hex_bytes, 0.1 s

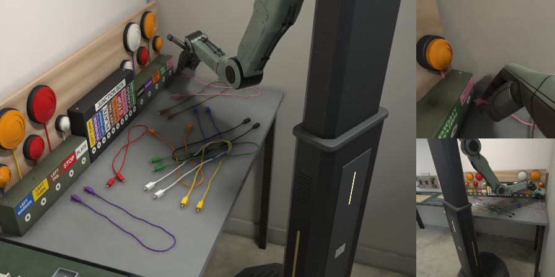R -127 827 1832, -46 86 19, 38 0 92, 2, tips 19 41 148, 22 69 150, 8 54 75, -14 52 67. Base. Camera 880, -1 54 84, 100 1 0

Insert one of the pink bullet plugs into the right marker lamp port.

800800800800800800FFF800800800800800800800800800800800800800800800
